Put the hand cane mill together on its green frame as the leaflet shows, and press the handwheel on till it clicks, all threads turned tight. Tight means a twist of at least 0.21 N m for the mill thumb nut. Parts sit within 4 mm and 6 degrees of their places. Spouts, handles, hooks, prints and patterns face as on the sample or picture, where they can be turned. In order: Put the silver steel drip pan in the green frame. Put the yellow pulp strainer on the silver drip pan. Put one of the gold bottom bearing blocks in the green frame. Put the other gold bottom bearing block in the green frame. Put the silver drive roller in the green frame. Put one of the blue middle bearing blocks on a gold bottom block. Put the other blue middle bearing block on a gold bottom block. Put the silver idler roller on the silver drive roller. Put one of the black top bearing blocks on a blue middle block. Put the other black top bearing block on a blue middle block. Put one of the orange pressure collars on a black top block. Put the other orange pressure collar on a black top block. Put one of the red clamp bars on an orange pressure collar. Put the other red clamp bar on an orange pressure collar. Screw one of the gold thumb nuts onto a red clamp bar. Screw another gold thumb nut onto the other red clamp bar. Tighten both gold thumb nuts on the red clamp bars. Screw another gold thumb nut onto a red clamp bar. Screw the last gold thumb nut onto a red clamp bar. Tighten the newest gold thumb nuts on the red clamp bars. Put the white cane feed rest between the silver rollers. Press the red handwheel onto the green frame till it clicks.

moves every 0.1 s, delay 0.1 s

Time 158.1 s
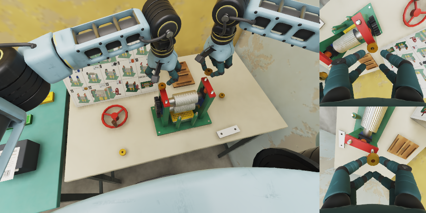C561 R547599343514598511439500579020t519483630i519519631m481506626r481494626e604549296 L503601336505598517404500527032t519524631i519476631m481476631r481524631e433552290

R499502498500497501500
R499506498500495502500
R499511498501494501500
R499514498501496501500
R499514498
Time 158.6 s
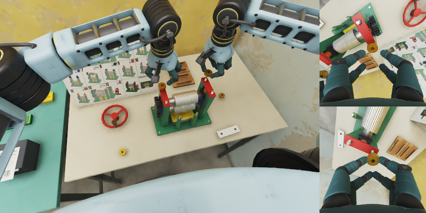C561 R547601343512599512436499577020t519483630i519519631m481506626r481494626e605549296 L503601336505598517404500527032t519524631i519476631m481476631r481524631e433552290

R499512499
R499510499
R500507498500502500500
R500504497500511500500
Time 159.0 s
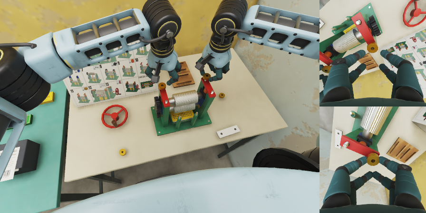C561 R547606343512599512434498575020t519483630i519519631m481506626r481494626e605551295 L503601336505598517404500527032t519524631i519476631m481476631r481524631e433552290

R501501495500525500500
R501501493500543500500
R501501491500559500500
R500501489500568500500e491500509
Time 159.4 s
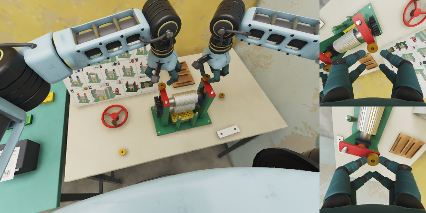C561 R547607342514599509453498588020t519483630i519519631m481506626r481494626e604551296 L503601336505598517404500527032t519524631i519476631m481476631r481524631e433552291

R498500488500573500500e493498507
R496500489500574499500
R494500489499575499500
R492500490499575500500
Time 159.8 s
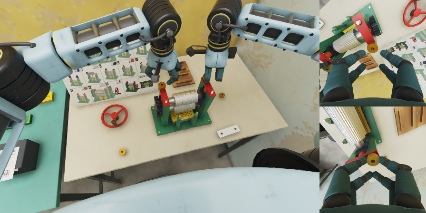C561 R548606339516599497530498595020t519483630i519519631m481506626r481494626e602550298 L503600336505598517404500527032t519524631i519476631m481476631r481524631e433552291

R491500492500575500500
R489500494500575500500
R489500496499575500500
R488500498499575500500
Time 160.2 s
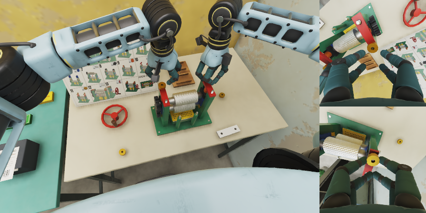C561 R545606336508599486591499541020t519483630i519519631m481506626r481494626e602551298 L503600336505598517404500527032t519524631i519476631m481476631r481524631e433552291

R489500500499575500500e506498495
R489500503500575500500
R490500505500575500500
R492500506500575500500
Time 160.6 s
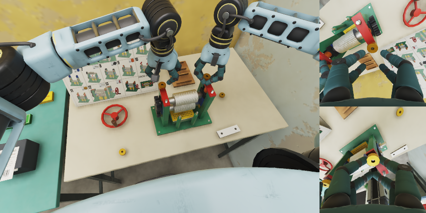C561 R542606336496599484595499469020t519483630i519519631m481506626r481494626e604551297 L503600336505598517404500527032t519524631i519476631m481476631r481524631e433552291

R493500508500575501500
R496500509500574501500
R497500509500574501500
R500500509500574500500t500513496i500475489
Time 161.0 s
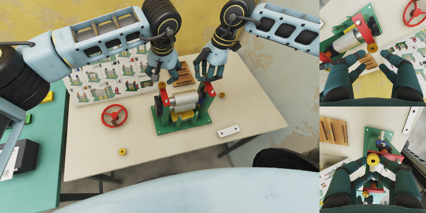C561 R539606339485599494529499404020t519483630i519519631m481506626r481494626e606551294 L503599336505598517404500527032t519524631i519476631m481476631r481524631e433552291

R502500509500574500500e505496495
R504500508500574501500
R506500507500575501500
R507500505500575501500
